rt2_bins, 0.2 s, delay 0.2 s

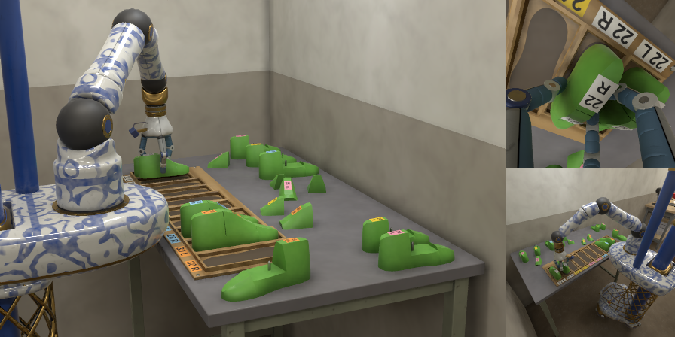R 324 512 906, 1 1 -100, -3 100 1, 40, tips 0 -41 147, 18 12 147, -17 13 147. Base. Camera -112 -1463 1456, 33 90 -27, 94 -35 -2

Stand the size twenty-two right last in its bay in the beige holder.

0 128 128 123 128 128 128 209 128 128 128 128 128 128 128 128 128 128 128 128
